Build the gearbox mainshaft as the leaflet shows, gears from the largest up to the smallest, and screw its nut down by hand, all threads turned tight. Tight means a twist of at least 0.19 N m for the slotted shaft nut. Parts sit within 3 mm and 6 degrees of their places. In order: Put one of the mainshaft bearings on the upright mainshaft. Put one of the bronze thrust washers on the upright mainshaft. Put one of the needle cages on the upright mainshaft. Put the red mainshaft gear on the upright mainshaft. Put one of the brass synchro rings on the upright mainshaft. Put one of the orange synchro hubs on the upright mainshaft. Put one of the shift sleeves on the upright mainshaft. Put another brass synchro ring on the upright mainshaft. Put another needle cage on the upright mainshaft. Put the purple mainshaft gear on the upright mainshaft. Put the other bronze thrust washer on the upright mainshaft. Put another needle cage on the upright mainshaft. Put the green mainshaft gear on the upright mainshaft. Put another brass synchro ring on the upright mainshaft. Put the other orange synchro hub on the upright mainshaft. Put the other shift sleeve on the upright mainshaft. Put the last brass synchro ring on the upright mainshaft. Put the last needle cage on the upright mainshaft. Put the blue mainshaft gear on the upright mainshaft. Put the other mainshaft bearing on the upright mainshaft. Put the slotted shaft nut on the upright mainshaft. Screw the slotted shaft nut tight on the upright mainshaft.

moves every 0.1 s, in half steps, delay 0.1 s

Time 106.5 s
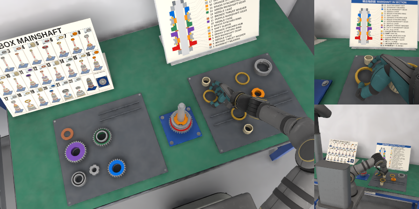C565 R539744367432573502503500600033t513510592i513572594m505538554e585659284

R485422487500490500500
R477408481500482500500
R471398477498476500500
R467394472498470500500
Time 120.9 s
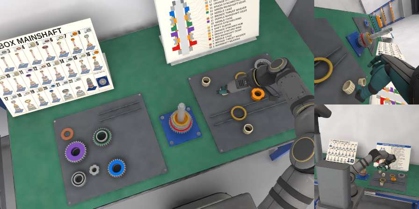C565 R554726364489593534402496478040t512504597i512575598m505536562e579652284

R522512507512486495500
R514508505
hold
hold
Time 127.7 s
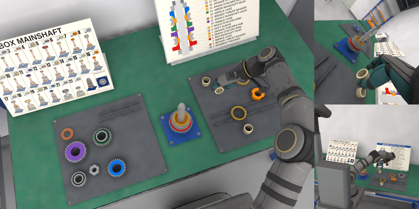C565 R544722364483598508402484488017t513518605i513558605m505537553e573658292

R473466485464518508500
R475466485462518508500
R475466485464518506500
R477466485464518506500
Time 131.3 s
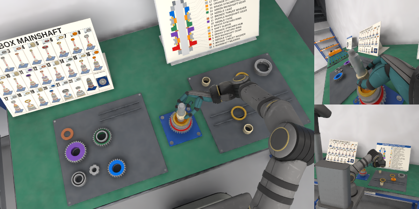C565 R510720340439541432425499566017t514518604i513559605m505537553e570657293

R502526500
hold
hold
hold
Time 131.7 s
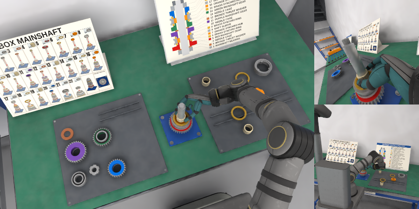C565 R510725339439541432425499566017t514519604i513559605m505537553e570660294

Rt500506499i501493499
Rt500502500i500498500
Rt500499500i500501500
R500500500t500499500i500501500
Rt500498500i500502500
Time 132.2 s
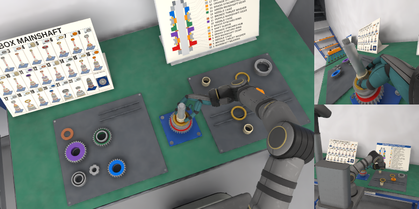C565 R510725340439541432425499566018t514518604i513560606m505537553e570660294

Rt500497500i500502500
Rt500495500i500505500m500500501
Rt500497500m500499505
Rm500499506
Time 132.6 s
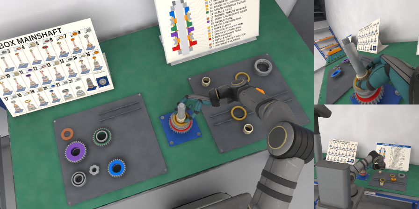C565 R510725339439541432425500566021t513516604i513562606m505537553e570660294

Ri500501499m500499506
Rm500500505
hold
hold
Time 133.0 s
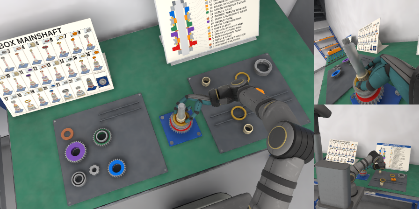C565 R510725339439541432425500566025t513513604i513565605m505536560e570660294

R502476502
R504450504t500497500i500503500
R506420506502498500500t500491500i500509500
R506402506502496500500t500486500i500514500
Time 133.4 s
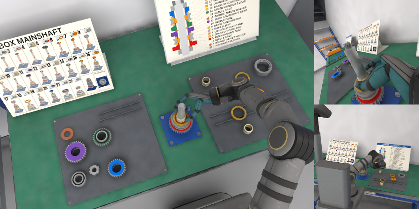C565 R510721340439541432425500567026t513513604i513566605m505536562e570658293

R506388508502494500500t500483500i500517500
R502382508504494502500t499483498i500513499
R486384503504492502500i500510498
R462394498504492502500t500494499i500505499
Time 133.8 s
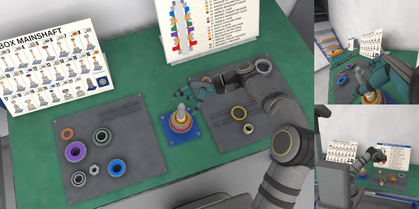C565 R511702341441542431424498564052t513495605i513584605m505536562e568650289

R428424488504490502500
R401456481506490502500
R385486476506490502500
R381500474506490502500
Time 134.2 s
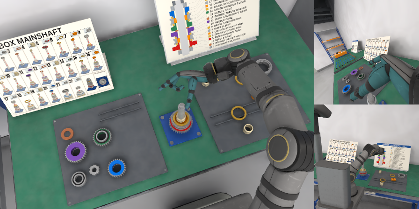C565 R501687340445544429420496560061t513489603i513589604m505536562e563644286

R381506474506490502500
R379508472506490502500
R379508472506490502500
R379508472506490502500
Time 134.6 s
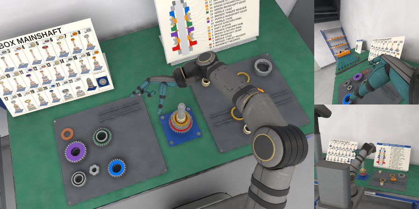C565 R479688335449546427416493554061t513489603i513589604m505536562e555645289

R381508474508492502500
R383512474508492502500
R387526474508492502500
R391542477506492502500
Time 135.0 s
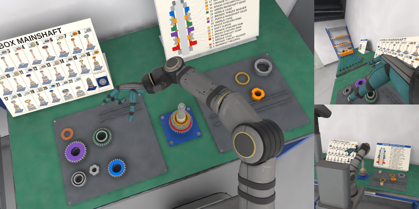C565 R457690330453548426413489548061t513489603i513589604m505536562e545648293

R401562479506492502500
R413580482506492500500
R425594484506492500500
R433600485506492502500
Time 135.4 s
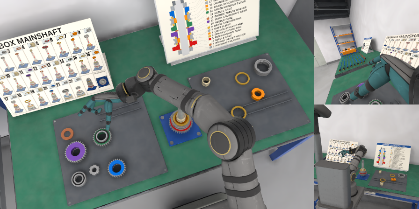C565 R438700326458551425410487542061t513489603i513589604m505536562e533658297

R437602485506494502500
R441600487506494502500
R446588489
R456572490502498500500
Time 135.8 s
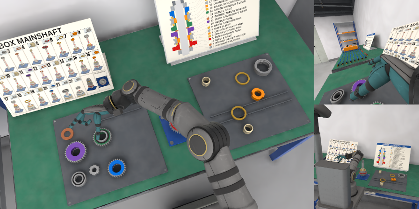C565 R426718323461553425408485537061t513489603i513589604m505536562e522673300

R474544493
hold
hold
hold
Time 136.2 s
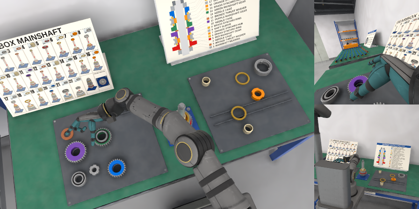C565 R420728322462553424408485536061t513489603i513589604m505536562e516683298

hold
hold
R504498502
R504496502
hold
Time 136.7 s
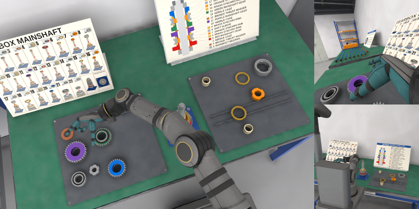C565 R420728322462553425408485536061t513489603i513589604m505536562e516683298

hold
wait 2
Rt500497499i501504498m500501504
Rt500491496i502511495m499509519
Rt499485491i504517490m498538534
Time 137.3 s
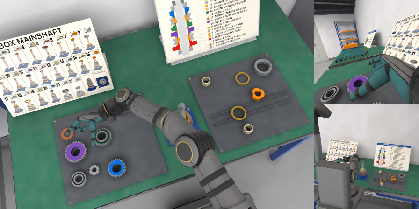C565 R420728322462553425408485536063t513488603i513591603m505537564e516683298

Rt498484489i504516489m498566527
Rt498488490i503512490m499566510
Rt498493493
hold
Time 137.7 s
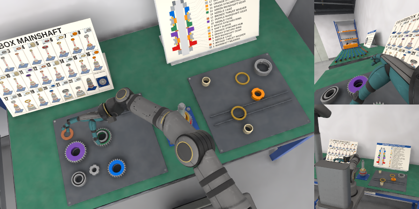C565 R420728322462553425408485536081t511471592i517608592m503601596e516683298

hold
R496508494498502500500t502502502i500496503m500497503
R493520490496504498500t502507506i500490507m500491507
R487530483494508498500t502511509i500488509m500488509
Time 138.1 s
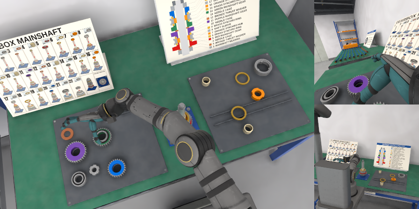C565 R420729321461553425408485537081t511470590i517609591m503609593e516683298

R485534481492510496500t501510508i500489508m500492506
R485536477492510496500t501507505i500496503m500495504
R485538477492510496500t500503502i501500500m500499500
R485534479t500498498i500496502m500496502
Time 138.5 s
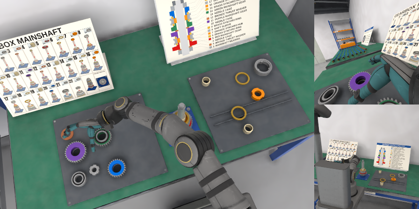C565 R417735318458550424410489542081t513481599i517598599m503599601e516684298

R487530481t500495496i500498501m500498501
R489524483t500501500
R491520486t500505502i500498501m500499500
R494516490t500514506i500493503m500496501
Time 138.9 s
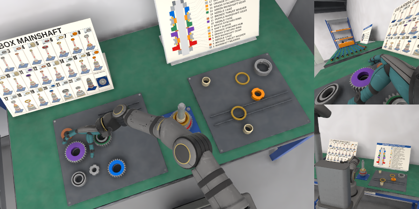C565 R414741314457550424411491544081t513479598i518596600m503596602e515687298

R496510494t500501501i500501500m500501500
R500504496t500502501i500498501m500499501
R500500498t500495498i500504498m500502499
hold
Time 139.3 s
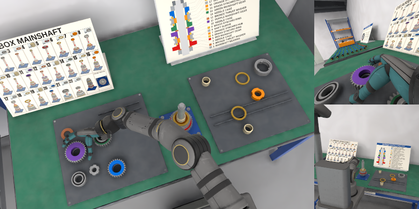C565 R414743313457550424411491544081t513485601i518593601m503595602e514688297

Rt500500501i500499501m500497502
Rt500507504i500492505m500491504
Rt500511505i500490505m500489504
Rt500514503i500488503m500488502
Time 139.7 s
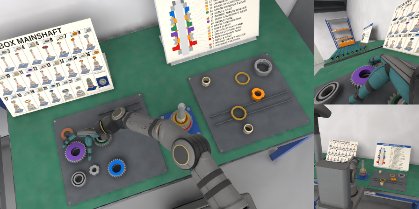C565 R413743313457550425411491544081t513486602i518591603m503591604e514688297

Rt500512501i500490501m500499500
Rt500506500i500495500
Rt500499500i500495500
Rt500505501i500497501m500497501
Rt500516501i500491501m500493501
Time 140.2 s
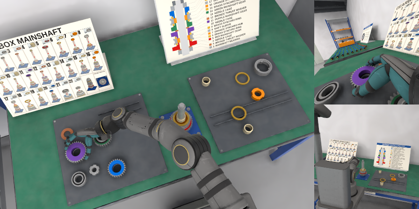C565 R413743313457550425411490544075t513497604i518580605m503588605e514688297

Rt501526500i499486501m500490501
Rt501528499i499484500m500489500
hold
Rt501526499i499483500
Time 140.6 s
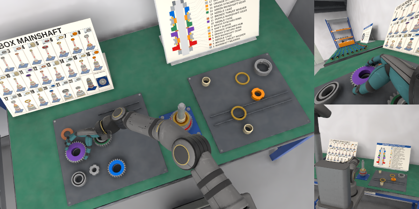C565 R414743313457550425411490544070t513500605i518578606m503586605e514688297

Ri499488500m501487501
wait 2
R502484500
R502466500
R502444502500502500500
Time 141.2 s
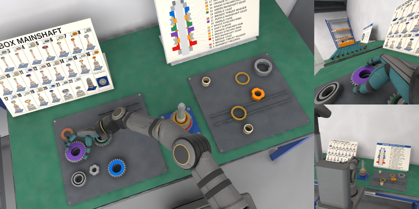C565 R414742313457550425411491544067t512501605i518575606m502587605e514688298

R502430500
R502412500500504500500
R506398500500508500500
R522386505500510500500
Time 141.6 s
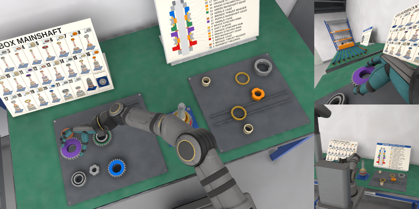C565 R413729313456550426412491546067t512501605i518575606m502588605e517679298

R544384510500512500500
R571396518500514502500
R593412523500516502500
R609428525500516500500
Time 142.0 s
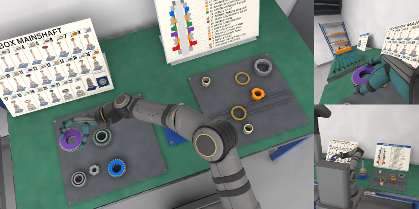C565 R422710315449550430416490554067t512501605i518575606m502588605e527662297

R615434528500516500500
R619438528498516500500
R619440530498518500500
R619440530500518500500
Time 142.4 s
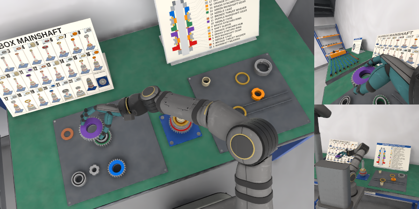C565 R442698320442550436423491563067t512501605i518575606m502588605e544648292

R619440530500518502500
R621444530500518502500
R623452530500516500500e535454432
R625468532500516500500
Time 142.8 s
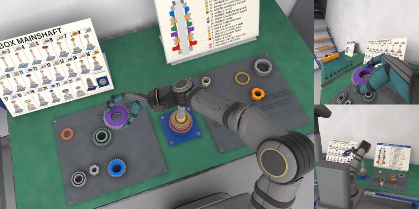C565 R463688326434550444431490572067t512501605i518575606m502588605e556637281

R629484532500516500500
R630502534500516502500
R628512534500514502500
R626520534500512502500
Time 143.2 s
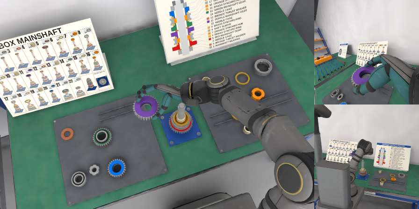C565 R486687332428550451440490579067t512501605i518575606m502588605e561632271

R621520532500510500500
R603516527500508500500t504524499i498488500m503486501
R579512520
R547508512500502500500
